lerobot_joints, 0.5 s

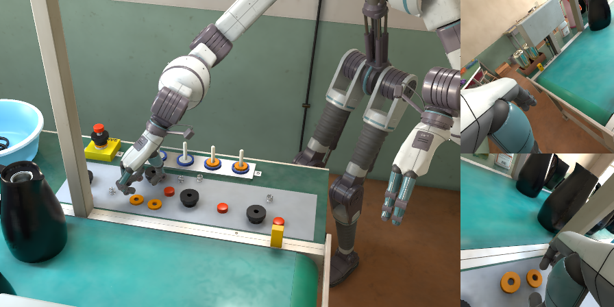R joints 59 20 -49 81 16 -71 49, 825 -68 36, -2 2 -100, 100 -8 -2, 29, tips 24 24 133, 24 93 135, 8 54 92. L joints 14 39 27 128 34 -96 21, 517 522 251, -1 0 -100, -94 -34 0, 119, tips 21 14 152, 30 -130 154, 6 -130 154. Torso joints 513. Base. Camera 1368 933 992, -53 -61 -59, -77 64 3
{"right_j1.pos": 58.8, "right_j2.pos": 20.5, "right_j3.pos": -49.2, "right_j4.pos": 81.1, "right_j5.pos": 16.4, "right_j6.pos": -70.7, "right_j7.pos": 48.7, "right_grip.pos": 24, "right_thumb_x.pos": 24.3, "right_thumb_y.pos": 23.8, "right_thumb_z.pos": 133.5, "right_index_x.pos": 24.4, "right_index_y.pos": 92.7, "right_index_z.pos": 135.3, "right_middle_x.pos": 8.4, "right_middle_y.pos": 53.9, "right_middle_z.pos": 92.4, "left_j1.pos": 13.6, "left_j2.pos": 39.1, "left_j3.pos": 26.7, "left_j4.pos": 127.9, "left_j5.pos": 34.4, "left_j6.pos": -96.2, "left_j7.pos": 21.2, "left_grip.pos": 100, "left_thumb_x.pos": 21.4, "left_thumb_y.pos": 13.5, "left_thumb_z.pos": 151.9, "left_index_x.pos": 29.9, "left_index_y.pos": -129.6, "left_index_z.pos": 153.6, "left_middle_x.pos": 5.8, "left_middle_y.pos": -130.1, "left_middle_z.pos": 154.5, "t1.pos": 512.8, "forward.pos": 0.0, "left.pos": 0.0, "turn_left.pos": 0.0}

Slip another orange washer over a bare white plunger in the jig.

{"right_j1.pos": 59.7, "right_j2.pos": 19.4, "right_j3.pos": -50.0, "right_j4.pos": 76.6, "right_j5.pos": 16.2, "right_j6.pos": -67.0, "right_j7.pos": 47.5, "right_grip.pos": 24, "right_thumb_x.pos": 24.3, "right_thumb_y.pos": 23.7, "right_thumb_z.pos": 133.5, "right_index_x.pos": 24.3, "right_index_y.pos": 92.7, "right_index_z.pos": 135.3, "right_middle_x.pos": 8.4, "right_middle_y.pos": 54.0, "right_middle_z.pos": 92.1, "left_j1.pos": 13.6, "left_j2.pos": 39.0, "left_j3.pos": 26.7, "left_j4.pos": 127.8, "left_j5.pos": 34.4, "left_j6.pos": -96.1, "left_j7.pos": 21.2, "left_grip.pos": 100, "left_thumb_x.pos": 21.3, "left_thumb_y.pos": 13.5, "left_thumb_z.pos": 151.9, "left_index_x.pos": 29.9, "left_index_y.pos": -129.6, "left_index_z.pos": 153.6, "left_middle_x.pos": 5.8, "left_middle_y.pos": -130.1, "left_middle_z.pos": 154.5, "t1.pos": 513.0, "forward.pos": 0.0, "left.pos": -0.1, "turn_left.pos": 0.0}
